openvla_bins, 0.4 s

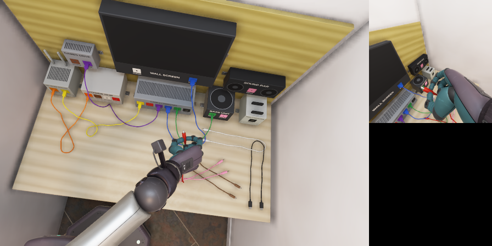R 0 47 742, -17 -43 89, 98 -10 14, 0, tips 18 36 106, 20 56 108, 7 45 63, -10 43 56, -22 42 51. Base. Camera 1158, 11 -31 -94

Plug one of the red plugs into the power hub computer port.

141 118 53 152 126 132 0 128 128 128 128 128 128 128 128 128 128 128 128 128 128 128 128 128 128
